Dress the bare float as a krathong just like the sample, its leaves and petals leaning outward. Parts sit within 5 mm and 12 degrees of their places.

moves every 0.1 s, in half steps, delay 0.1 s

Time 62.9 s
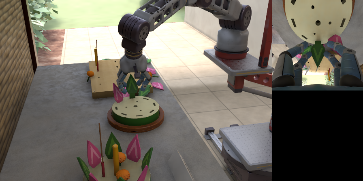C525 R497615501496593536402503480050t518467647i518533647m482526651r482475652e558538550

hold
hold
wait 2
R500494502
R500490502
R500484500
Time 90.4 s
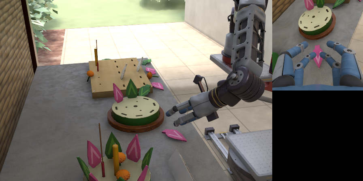C525 R534625459437565543571524567050t518467647i518533647m482513648r482488648e597537510

Rt500502500i500498500m500518498r500481499
Rt500499500i500501500m500518499r500482499
hold
Rt500498500
hold
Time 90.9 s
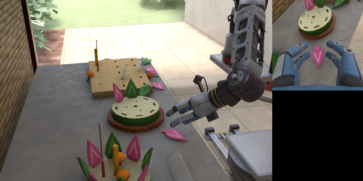C525 R534625459437565543571524567049t518468647i518533647m482533647r482467647e597537510

hold
R500490500
R500478500
R500466500
R498466498504498499500
R495484491515496494500
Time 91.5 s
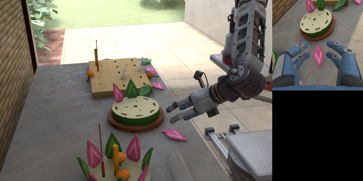C525 R534618458437564544570522568049t518467647i518533647m482533647r482467647e597534511

R492508487524494492500
R490524486528494490500
R492524489526494490500
R493522491519496493500
R497514493513498496500
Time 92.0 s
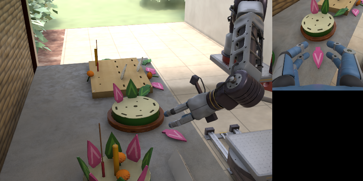C525 R532623456440560553568503573049t518467647i518533647m482533647r482467647e595549506

R498506498
hold
R500500500
hold
hold
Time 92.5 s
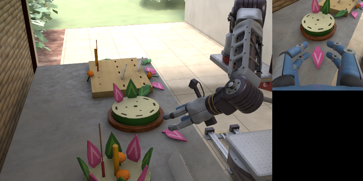C525 R532624455440559554568501573049t518467647i518533647m482533647r482467647e595552506

hold
R500506500500500498500
R500516498
R498530498500500498500
R498540498
R500542500
R500536500
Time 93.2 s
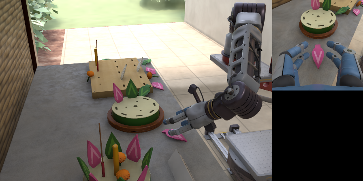C525 R532630455441560555568500573049t518467647i518533647m482533647r482467647e594557504

R500526498
R500516498
R500508500
hold
hold
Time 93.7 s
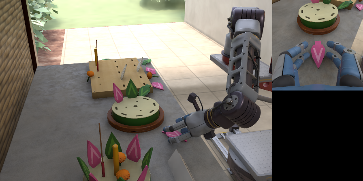C525 R532635455441560555568500573049t518467647i518533647m482533647r482467647e594560504

hold
Rm500501500r500511501
Rm500487500r500509502
Rm500489501r500509502
Rr500510501
Rm500495500r500510501
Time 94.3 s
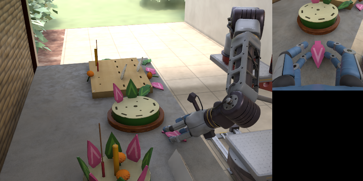C525 R532635455441560554568500573049t518467647i518533647m482527648r482474650e594560504

Rr500513499
Rm500494499r500512499
R500504502m500493499r500511498
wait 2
R500494502
R500482502498502500500
